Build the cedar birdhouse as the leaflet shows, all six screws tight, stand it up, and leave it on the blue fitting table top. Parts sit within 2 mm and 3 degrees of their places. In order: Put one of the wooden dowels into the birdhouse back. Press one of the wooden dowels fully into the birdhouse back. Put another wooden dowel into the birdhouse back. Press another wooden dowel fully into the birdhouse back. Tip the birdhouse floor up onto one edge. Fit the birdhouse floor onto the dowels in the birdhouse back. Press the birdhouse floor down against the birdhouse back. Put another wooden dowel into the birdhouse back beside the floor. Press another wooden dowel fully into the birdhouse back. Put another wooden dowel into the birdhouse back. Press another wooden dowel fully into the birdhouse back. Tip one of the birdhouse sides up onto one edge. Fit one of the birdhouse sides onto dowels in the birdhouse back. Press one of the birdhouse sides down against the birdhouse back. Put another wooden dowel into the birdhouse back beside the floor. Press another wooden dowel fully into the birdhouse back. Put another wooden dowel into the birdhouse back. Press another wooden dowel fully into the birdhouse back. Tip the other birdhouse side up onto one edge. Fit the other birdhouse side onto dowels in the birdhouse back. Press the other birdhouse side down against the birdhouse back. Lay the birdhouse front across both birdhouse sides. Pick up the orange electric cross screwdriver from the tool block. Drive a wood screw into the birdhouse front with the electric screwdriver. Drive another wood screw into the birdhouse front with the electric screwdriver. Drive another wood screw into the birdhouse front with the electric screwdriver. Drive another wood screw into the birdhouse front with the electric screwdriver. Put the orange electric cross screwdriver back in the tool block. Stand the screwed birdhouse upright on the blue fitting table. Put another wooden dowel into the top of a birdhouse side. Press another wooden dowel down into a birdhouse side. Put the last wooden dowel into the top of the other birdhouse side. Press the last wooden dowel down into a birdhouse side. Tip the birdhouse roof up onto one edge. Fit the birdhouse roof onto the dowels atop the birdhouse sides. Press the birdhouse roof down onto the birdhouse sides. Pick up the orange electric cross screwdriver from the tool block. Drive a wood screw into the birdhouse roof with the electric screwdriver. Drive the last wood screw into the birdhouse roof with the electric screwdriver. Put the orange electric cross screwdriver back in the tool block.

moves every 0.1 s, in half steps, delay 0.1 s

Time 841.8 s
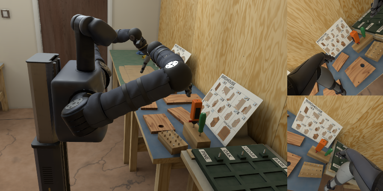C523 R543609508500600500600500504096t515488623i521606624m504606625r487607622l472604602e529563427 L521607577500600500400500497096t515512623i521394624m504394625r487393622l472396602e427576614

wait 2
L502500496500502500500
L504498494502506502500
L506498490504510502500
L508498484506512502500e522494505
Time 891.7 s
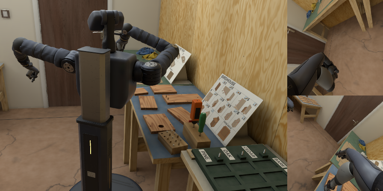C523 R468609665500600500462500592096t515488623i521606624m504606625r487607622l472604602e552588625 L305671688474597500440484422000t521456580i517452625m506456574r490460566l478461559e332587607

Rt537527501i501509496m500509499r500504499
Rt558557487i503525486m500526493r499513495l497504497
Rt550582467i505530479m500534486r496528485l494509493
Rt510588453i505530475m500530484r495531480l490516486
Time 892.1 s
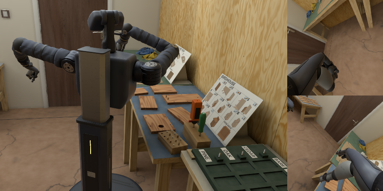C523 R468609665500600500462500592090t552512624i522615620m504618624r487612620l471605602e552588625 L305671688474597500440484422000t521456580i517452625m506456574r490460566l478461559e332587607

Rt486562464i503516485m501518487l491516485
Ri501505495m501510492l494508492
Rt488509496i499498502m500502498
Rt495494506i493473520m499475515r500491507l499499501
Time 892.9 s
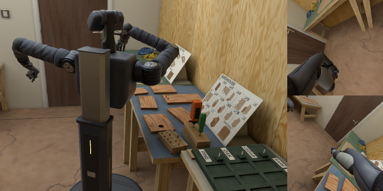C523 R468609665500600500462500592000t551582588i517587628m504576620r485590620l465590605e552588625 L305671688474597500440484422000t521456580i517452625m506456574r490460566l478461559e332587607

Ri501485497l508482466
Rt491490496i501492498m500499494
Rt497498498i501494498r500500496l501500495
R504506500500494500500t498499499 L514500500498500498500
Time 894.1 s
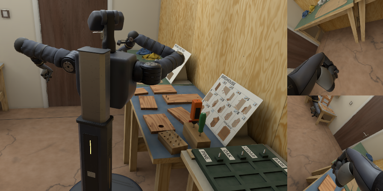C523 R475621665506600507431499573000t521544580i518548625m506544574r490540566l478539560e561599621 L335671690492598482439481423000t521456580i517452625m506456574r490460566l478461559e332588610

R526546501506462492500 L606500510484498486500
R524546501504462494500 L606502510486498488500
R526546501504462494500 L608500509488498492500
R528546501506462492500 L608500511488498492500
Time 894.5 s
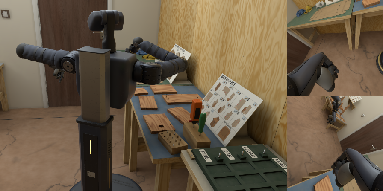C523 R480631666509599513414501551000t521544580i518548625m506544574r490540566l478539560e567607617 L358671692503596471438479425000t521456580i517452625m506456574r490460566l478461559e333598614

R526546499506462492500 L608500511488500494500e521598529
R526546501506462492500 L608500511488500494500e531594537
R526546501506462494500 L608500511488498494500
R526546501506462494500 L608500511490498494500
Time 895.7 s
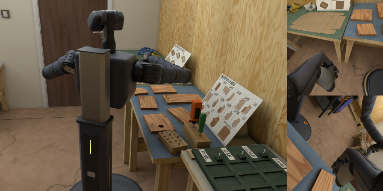C523 R497661667504594533406515470000t521544580i518548625m506544574r490540566l478539560e573622608 L428671698513589456438473426000t521456580i517452625m506456574r490460566l478461559e358637639

R526546501506462494500 L608502505502494498500
R522538501506468494500 L608502501504492496500
R518530500504474494500 L608502499506492494500
R512518500502484496500 L606504496508492494500
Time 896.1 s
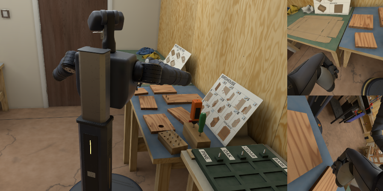C523 R502670667499593537418520447000t521544580i518548625m506544574r490540566l478539560e573625608 L451671699516589458441474423000t521456580i517452625m506456574r490460566l478461559e373642647

R504508498 L606502496508490494500
L606504494508490494500
R500500500 L606504496508488494500
L592502496508490496500
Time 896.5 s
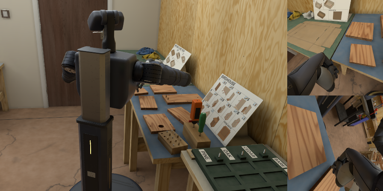C523 R503672667498592538422522441000t521544580i518548625m506544574r490540566l478539560e572626607 L474672698522590464445481419000t521456580i517452625m506456574r490460566l478461559e387646651

L572500498506492496500
L544502499504496496500
L518502498
hold
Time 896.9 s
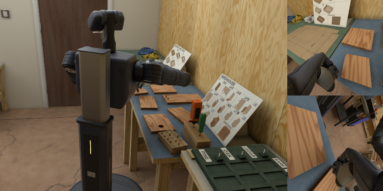C523 R503672667498592538422522441000t521544580i518548625m506544574r490540566l478539560e572626607 L490673698527591469449485415000t521456580i517452625m506456574r490460566l478461559e398648652

hold
hold
hold
hold
R498516502 L500518502
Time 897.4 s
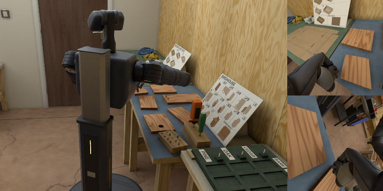C523 R503672667498592538422522441000t521544580i518548625m506544574r490540566l478539560e572626608 L490673698527591469449486415000t521456580i517452625m506456574r490460566l478461559e398648652

R494534504500502498500 L500534504502502500500
R494540504 L502540502
R496532504 L502534500500502500500
R498520508 L502520494
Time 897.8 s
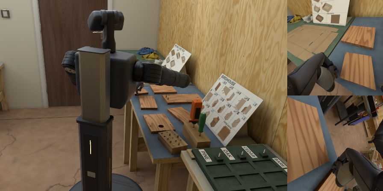C523 R502679668499593538422523442000t521544580i518548625m506544574r490540566l478539560e571628608 L491679699527591469449487415000t521456580i517452625m506456574r490460566l478461559e398650651

R496508510 L504508490
R494502510 L504502490e496498500
R496498508 L502498492
R502486506 L502486496
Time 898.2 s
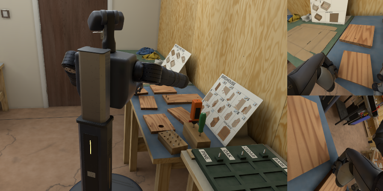C523 R501681670499593538422523442000t521544580i518548625m506544574r490540566l478539560e569630609 L491681697526591469448487416000t521456580i517451625m506456574r490460566l478461559e398651650

R504472504 L504474496
R506454504i499499500e508476504 L508456498
R508444504e510468504 L512446500i500503499
R514440506 L516440502
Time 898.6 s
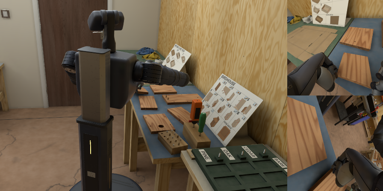C523 R502674670499593538422523442000t521544580i517549625m506544574r490540566l478539560e570627610 L492674697526591469448487415000t521456580i517449626m506456574r490460566l478461559e398649652

R518442508i500499500 L520442504
R524444513i500498499 L526446507i501504499
R528448515i500499500 L532448509
R534458515500500504500 L536456509498500502500i501505498
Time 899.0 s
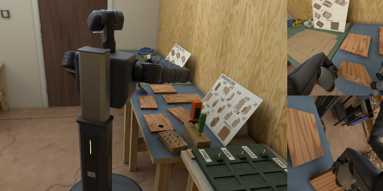C523 R507662672499593538422523442000t521544580i517546624m506544574r490540566l478539560e571621610 L496663699526591469448487415000t521456580i517449626m506456574r490460566l478461559e403644655

R536468515500500508500i499501500 L540466509498500506500i501507498
R530480515496500516500i499501500 L532480507494502516500
R518488510491500526500 L522490503489502526500i500504499
R510496506489500528500 L512496500489500528500i501507498
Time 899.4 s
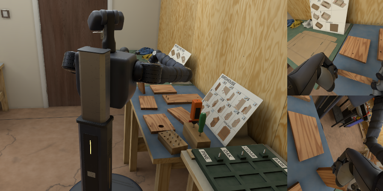C523 R513657674491593535420514441000t521544580i518546624m506544574r490540566l478539560e573619609 L502657701519592466450480416000t521456580i517450625m506456574r490460566l478461559e413637659

R506498504491500524500i499502501 L508498498489500524500i501508497
R502500504494500516500 L504498496494500516500i501508497
Ri499503501 Li501507497
Li501508497
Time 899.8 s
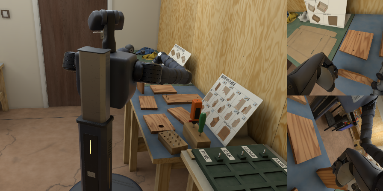C523 R514657675477593529419499441000t521544580i517548625m506544574r490540566l478539560e573622608 L503657702505592461454468417000t521456580i517452625m506456574r490460566l478461559e422630662

hold
Li501508497
R498498502i500498499 Li501506498
hold
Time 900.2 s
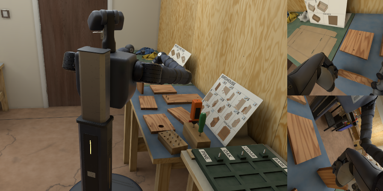C523 R513657675477593529419499441000t521544580i517550625m506544574r490540566l478539560e573623608 L503657702505592461454468417000t521456580i517453624m506456574r490460566l478461559e422629662

R498498502502502500500i500498499
hold
R498498504i500497499
hold
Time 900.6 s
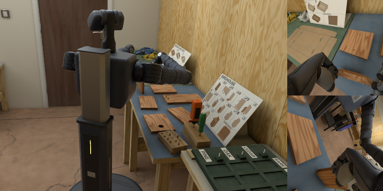C523 R513657674478593529419499441000t521544580i517549624m506544574r490540566l478539560e573623608 L503657702505592461454468417000t521456580i517453624m506456574r490460566l478461559e422629662

hold
hold
Ri500498500 Li501505498
hold
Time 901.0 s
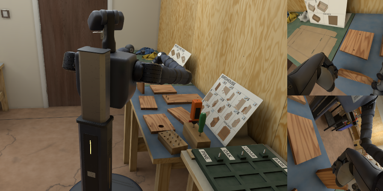C523 R513657675478593529419499441000t521544580i517547624m506544574r490540566l478539560e573623608 L503657702505592461454468417000t521456580i517453624m506456574r490460566l478461559e422629662

R498498504500500502500 L504500494498502502500
R500498504498500508500i500501500 L506502494496502506500i501504499
R500500504498500512500i500501500 L506504494494502510500
R500502504498500510500i499501500 L506510494496500510500i500503499
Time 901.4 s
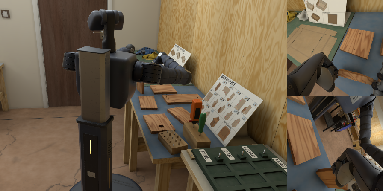C523 R513657675475593528419496441000t521544580i518545624m506544574r490540566l478539560e573623608 L503657702502592460455465418000t521456580i518453624m506456574r490460566l478461559e423629662

R500504504i499502500 L504512494
R498504502500500502500 L504512494
R496502502 L502510494498502500500
hold
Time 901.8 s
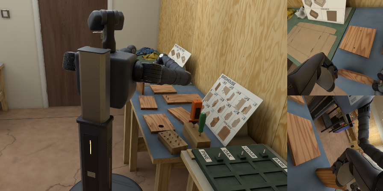C523 R513658675472592527420492441000t521544580i518545624m506544574r490540566l478539560e573624608 L503659702499591459457463418000t521456580i517452625m506456574r490460566l478461559e425628662

Ri499503501 L504504494
hold
Ri499503501
Ri499503501 L502502494
R500502500i499504501 L502502498
R502500496 L500500502i500503499
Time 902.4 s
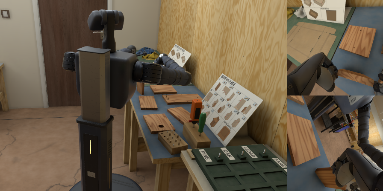C523 R513658675472592527420492441000t521544580i517547624m506544574r490540566l478539560e573624608 L503660702499591459456462418000t521456580i517453624m506456574r490460566l478461559e426628662

R504498490i499503501e512494490 L498496506
R504488488i499504501 L496486510
R504472490i500502501 L496470508i500499500
R500460494i500499500 L498458504i500498501
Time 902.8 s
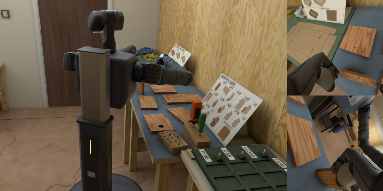C523 R514657673472592527419492441000t521544580i517549625m506544574r490540566l478539560e575623606 L502659703499591458456462419000t521456580i518455624m506456574r490460566l478461559e426627662

R500458496 L498458502
R500466498 L500466500t500499500i500498501
R500480500 L500480500i499498501
hold
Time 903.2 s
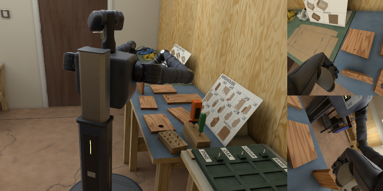C523 R514649672472592527419492441000t521544580i517547624m506544574r490540566l478539560e575620606 L502651704499591458456462419000t521456580i518454624m506456574r490460566l478461559e427623663

hold
hold
Rt500500504i499506502m500500502
Rt499497520i498522505m499502516
Rt496478539i502542503m499514536
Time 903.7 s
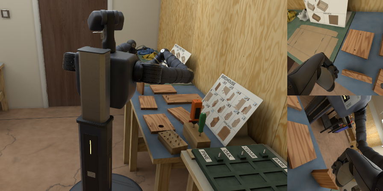C523 R514648672471592527419492441000t521544581i517548625m506543575r490540566l478539560e575620607 L502650704499591458456462419000t521456580i517453624m506456574r490460566l478461559e427622663

Rt494450538i505548499m500545546l501500500
Rt495448522i507537496m501559533
Ri504523495m501543513
Rt500486498i503512497m501524501
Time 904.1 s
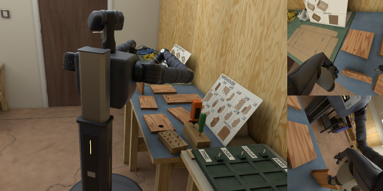C523 R514648672471592527419492441071t516502625i521594627m505582624r490540566l478539560e575620607 L502650704499591458456462419000t521456580i517453624m506456574r490460566l478461559e427622663

hold
hold
R496500508496504496500t500503501i501499500m500498500 L480496494502500500500
R492500518490508492500t500515501i500490500m500489500 L456492487504500500500
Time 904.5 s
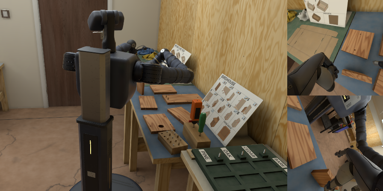C523 R514648672471592527419492441096t515488623i523604625m506606625r490540566l478539560e575620607 L502650704499591458456462419000t521456580i517453624m506456574r490460566l478461559e427622663

R485502528484510488500t500516501i500489500m500488500 L432492480506502498500e424522504
R483504534482512484500t499513500i500492499m500488500 L422490478506502498500
R481502538480514482500t499511500i500490500m500488500 L428492478506502500500
R483504536480514482500t500514500i500488500m500488500 L446492483504502500500
